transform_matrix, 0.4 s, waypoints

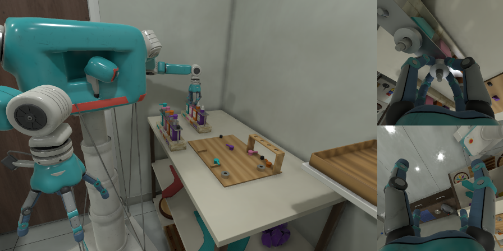R 485 -202 214, 0 0 -100, 0 100 0, 126, tips 0 -73 123, 72 0 123, 0 72 123, -72 0 123. L -105 685 141, 0 0 -100, 29 96 0, 29, tips 0 19 123, 21 0 123, 0 -23 122, -22 0 123. Base. Camera 867 -232 542, -68 62 -40, 66 75 4
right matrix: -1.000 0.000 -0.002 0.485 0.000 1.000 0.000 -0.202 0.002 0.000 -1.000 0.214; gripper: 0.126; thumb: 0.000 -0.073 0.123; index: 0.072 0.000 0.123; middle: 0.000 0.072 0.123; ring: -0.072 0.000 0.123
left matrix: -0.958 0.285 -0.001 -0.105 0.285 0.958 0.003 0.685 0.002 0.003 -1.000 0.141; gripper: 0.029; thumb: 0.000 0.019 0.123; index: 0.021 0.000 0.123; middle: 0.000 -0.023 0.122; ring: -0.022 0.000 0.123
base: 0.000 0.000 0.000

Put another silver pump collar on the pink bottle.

right matrix: -1.000 0.000 -0.001 0.485 0.000 1.000 0.000 -0.202 0.001 0.000 -1.000 0.214
left matrix: -0.985 -0.171 -0.003 -0.106 -0.171 0.985 0.002 0.684 0.003 0.003 -1.000 0.140; gripper: 0.038; thumb: 0.000 0.025 0.123; index: 0.026 0.000 0.123; middle: 0.000 -0.029 0.123; ring: -0.027 0.000 0.123
